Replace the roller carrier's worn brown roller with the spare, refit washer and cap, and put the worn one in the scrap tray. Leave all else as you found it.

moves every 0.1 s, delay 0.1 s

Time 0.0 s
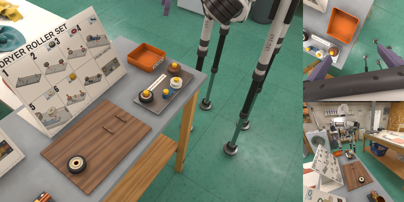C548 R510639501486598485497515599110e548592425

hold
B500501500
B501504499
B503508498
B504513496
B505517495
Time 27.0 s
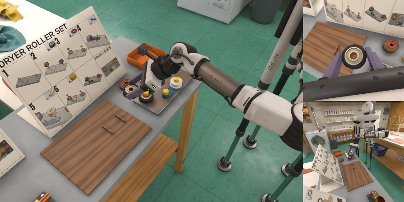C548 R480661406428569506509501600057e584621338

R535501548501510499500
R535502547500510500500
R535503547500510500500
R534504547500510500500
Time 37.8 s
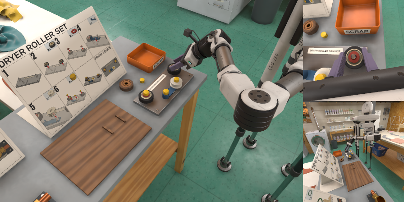C548 R520680461436572526538501592040e562627356

R498484499
R492481496500499500497
R483483492500497499500
R471488487500495499500
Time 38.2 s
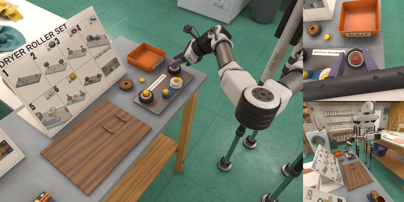C548 R518675460436572526538501593040e563624356

R462493483500494500500e503495498
R456498481500493500500e501498499
R456503480500493500500e500502499
R462512483500494500500e498509500
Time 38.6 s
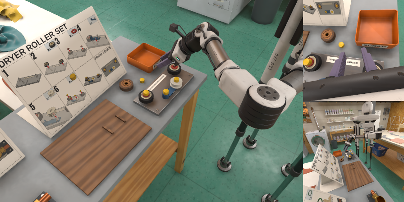C548 R503672453434573520529500596037e564622355

R470519486500495500500e497512501
R482521492500497500500
R492518496
R498510499
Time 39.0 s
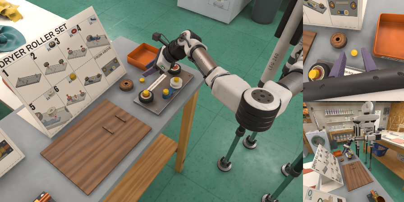C548 R490679447434573515523500597037e563627356

hold
hold
R500500500
R499501500
R494506501
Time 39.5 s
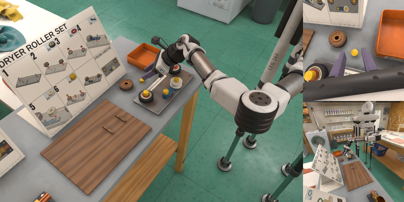C548 R490681447433573515523500597037e563628356

R490512502
R491515502
R493515502
R496513501
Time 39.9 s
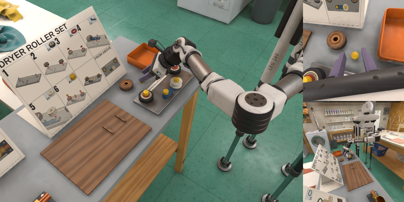C548 R487685447433573515523500597037e562631357

R498511500
hold
R500502500
hold
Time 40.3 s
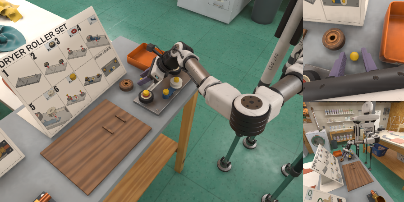C548 R485690448433573515523500597037e561634358

R500500500500499500462
hold
R500500500500500500500
hold
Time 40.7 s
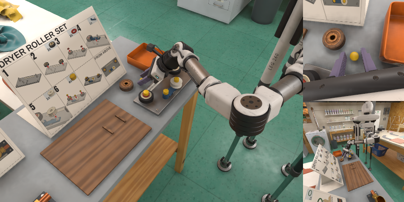C548 R485690448433573515522500598028e561634358

hold
hold
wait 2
R500494500
R501487501
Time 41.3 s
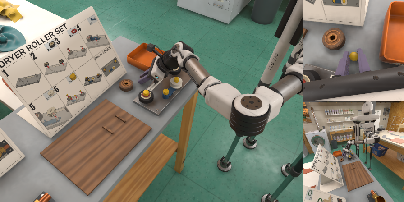C548 R486690448433573515522500598020e561634358

R502476501e501484499
R506469502500501500500e503477498
R518464506500503500500
R531465512500505500500
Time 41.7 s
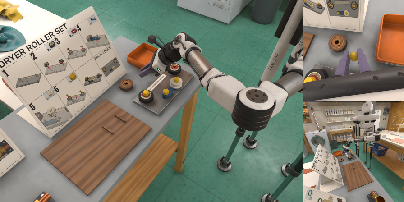C548 R488679448433573516523500597020e561628357

R543475517500506500500
R551489519500507499500
R551500519500507500500
R547506517500507500500e499499502
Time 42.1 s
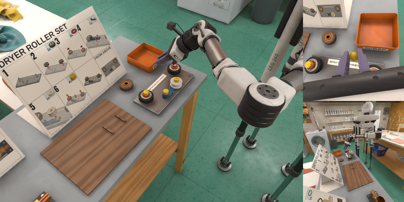C548 R506670455435573522532500595020e564622356

R535511513500505500500e497503503
R521514508500503499500e497505502
R509510504
hold
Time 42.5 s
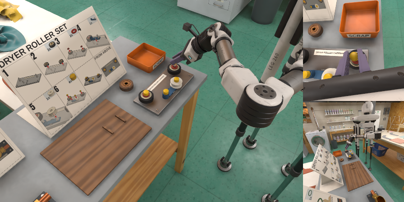C548 R519675460437573526538500593020e563623356

hold
R500500500
R500501500
R500506500
R500510500
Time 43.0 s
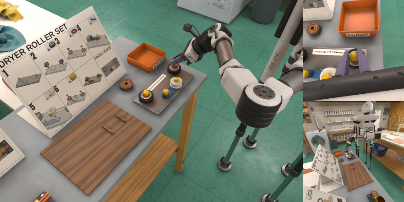C548 R519675461437573526538500593020e563623356

R500510500
R500508500
R500506500
R500507500
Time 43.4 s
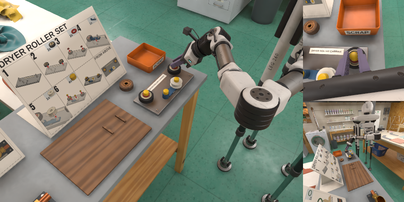C548 R519679461437573526538500593020e563625356

hold
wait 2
R500503500
R500499500
hold
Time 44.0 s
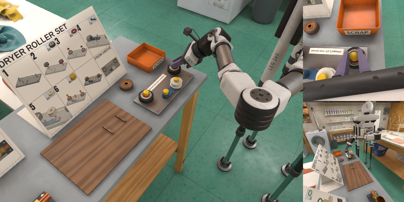C548 R519679461436573526538500593020e562626356

hold
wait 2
R500498500500500501516
hold
hold
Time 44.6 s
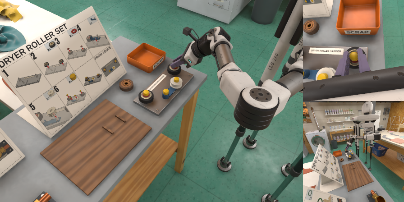C548 R519679461437573526538500593020e562626357

hold
hold
hold
hold
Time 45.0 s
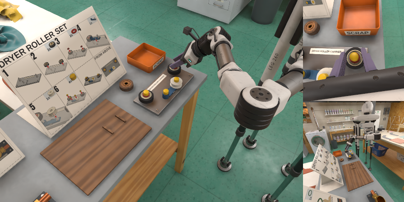C548 R519678461436573526538500593036e562625357

hold
R500494500
R498486499
R491481496500499500500
R481481491500497500538
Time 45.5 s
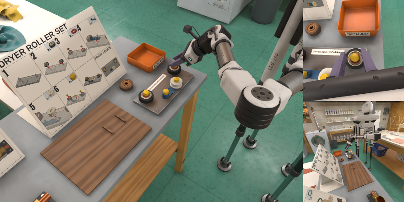C548 R519676460436573526538500593036e563624356

R468486485500495500500e506490494
R456490480500494500500
R451495477500493500500
R449498476500492500500
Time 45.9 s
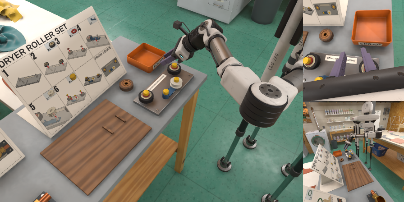C548 R506669454435573522532500595036e565620355

R449503476500492501500
R451506477500493501500
R456514479500494501500e495508504
R463520483501494501500
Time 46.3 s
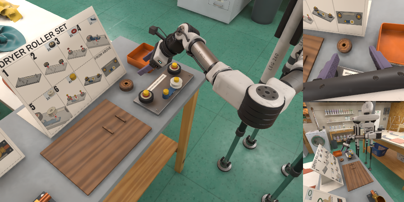C548 R485670444433573514521500598074e564623355

R477523489
R489521495500498500500
R497513499
hold
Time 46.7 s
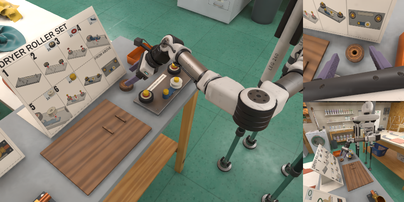C548 R474679439432572511515500599074e562628357

hold
hold
R495506501
R489512502
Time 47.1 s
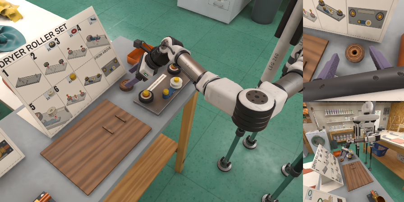C548 R474680439432572510515500599074e561629357

R489516502
R493515501
R497513500
R498511500
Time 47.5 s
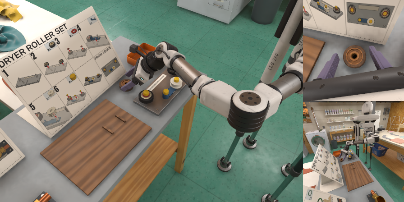C548 R470686440432572510515500599074e560632360

R499506500
hold
R500500500
R500500500500500500466
hold
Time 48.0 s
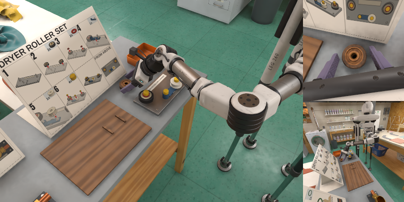C548 R470688439432572511515500599074e559634360

hold
hold
hold
hold
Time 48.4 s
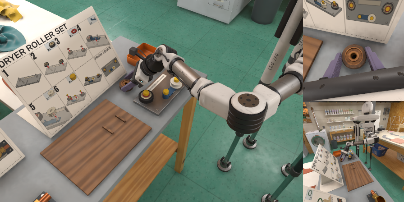C548 R470688440432572511515500599055e559634360

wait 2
R500494500
R500487501
R501478503500501500500
R503471507500502500500e500481501
R509467518500506500500e500478502
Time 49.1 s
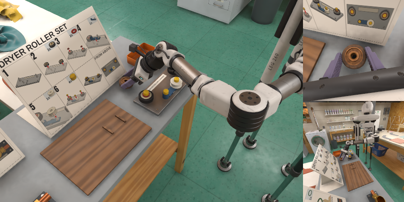C548 R470683440432572511516500599055e559631360

R515466531500510500500e497479507
R520476542500513500500
R523486549500515500500
R525495551500516500500
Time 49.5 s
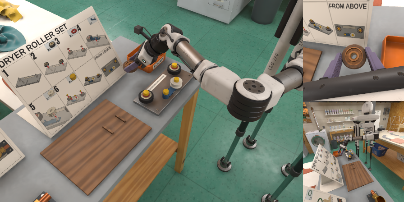C548 R475671452434572520528500596055e558623363

R526500551500516500500
R524505549500515500500
R521509543500514500500e489504519
R515512531500510500500e492505514
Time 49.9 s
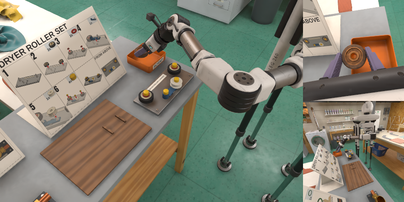C548 R486670473440572534549500587055e553624370

R509513518501506500500e496507506
R504509508
R502504502500501500500
hold
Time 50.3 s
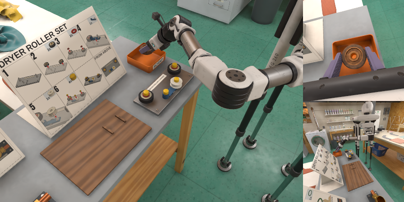C548 R490675483444572540558500581055e551626374

hold
R498509499
R498518498
R498524499
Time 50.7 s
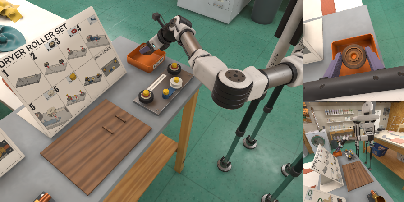C548 R490676483444572540558500581055e551627374

R499524500
R500520500
R500514499
R500507499
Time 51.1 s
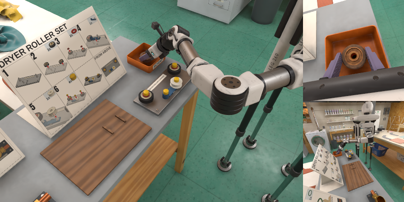C548 R490686483444572540558500581055e550633374

hold
hold
R500502500500500500515
hold
hold
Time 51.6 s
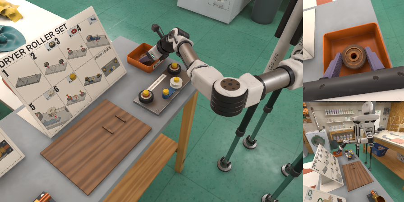C548 R490688482444572540558500581055e550634374

hold
hold
hold
R500494500
R500486500
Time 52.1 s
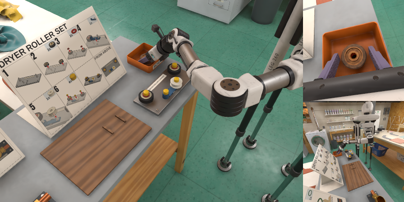C548 R490688482444572540558500581070e550635374

R500477500
R500472500
R501470500e502479498
R502471499
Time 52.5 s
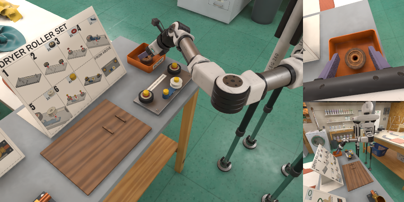C548 R489679482444572540558500581070e551630374

R506469496
R512465491
R518465487
R522471484
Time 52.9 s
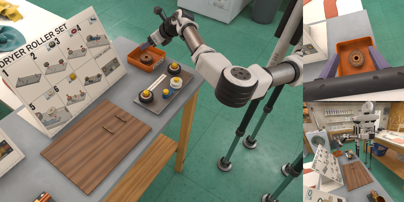C548 R491668481444572540558500581070e553621372

R521479485
R516486488
R510492493
R505497497
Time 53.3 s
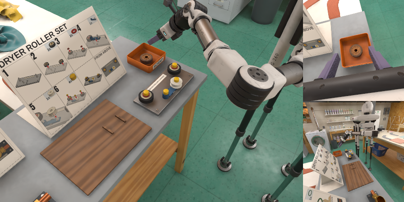C548 R501656474443572540558500581070e558616365

hold
hold
hold
hold
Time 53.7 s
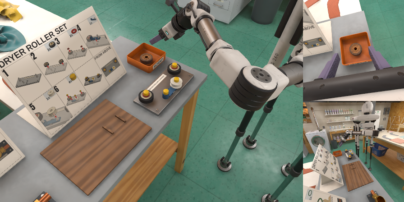C548 R502655474444572540558500581070e559615364

hold
hold
hold
hold
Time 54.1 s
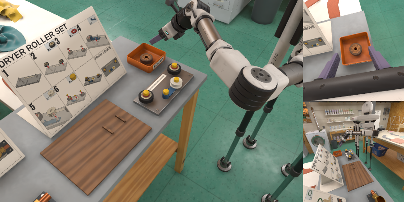C548 R502655474444572540558500581070e559615364

hold
hold
hold
hold
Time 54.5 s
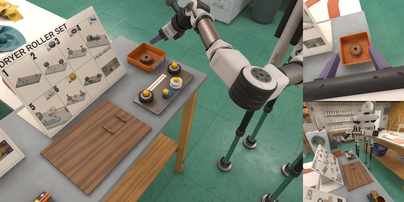C548 R502655474444572540558500581070e559615364

done
